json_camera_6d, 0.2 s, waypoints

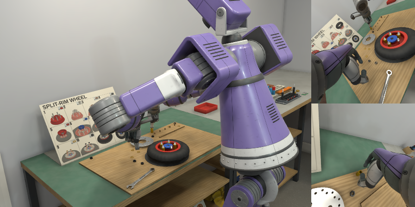R -19 129 1760, 5 95 31, 2 -31 95, 14, tips 17 27 106, 17 67 107, 7 44 74, -10 41 66. L -84 185 1341, 4 95 31, 24 29 -93, 13, tips 17 -27 107, 17 -67 108, 7 -44 74, -10 -40 66. Base. Camera 709, -5 -95 -31
{"right": {"position": [-0.019, 0.129, 1.760], "rotation": [-0.999, 0.041, 0.032, 0.017, -0.310, 0.950], "gripper": 0.014, "thumb": [0.017, 0.027, 0.106], "index": [0.017, 0.067, 0.107], "middle": [0.007, 0.044, 0.074], "ring": [-0.010, 0.041, 0.066]}, "left": {"position": [-0.084, 0.185, 1.341], "rotation": [0.969, -0.116, 0.218, 0.243, 0.292, -0.925], "gripper": 0.013, "thumb": [0.017, -0.027, 0.107], "index": [0.017, -0.067, 0.108], "middle": [0.007, -0.044, 0.074], "ring": [-0.010, -0.040, 0.066]}, "base": [0.000, 0.000, 0.000]}

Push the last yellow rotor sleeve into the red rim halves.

{"right": {"position": [-0.019, 0.129, 1.760], "rotation": [-0.999, 0.040, 0.031, 0.017, -0.313, 0.949], "gripper": 0.014, "thumb": [0.018, 0.026, 0.107], "index": [0.018, 0.067, 0.108], "middle": [0.007, 0.044, 0.074], "ring": [-0.010, 0.041, 0.065]}, "left": {"position": [-0.084, 0.185, 1.341], "rotation": [0.967, -0.116, 0.225, 0.250, 0.291, -0.924], "gripper": 0.013, "thumb": [0.017, -0.027, 0.107], "index": [0.018, -0.066, 0.108], "middle": [0.007, -0.044, 0.074], "ring": [-0.010, -0.040, 0.065]}, "base": [0.000, 0.000, 0.000]}
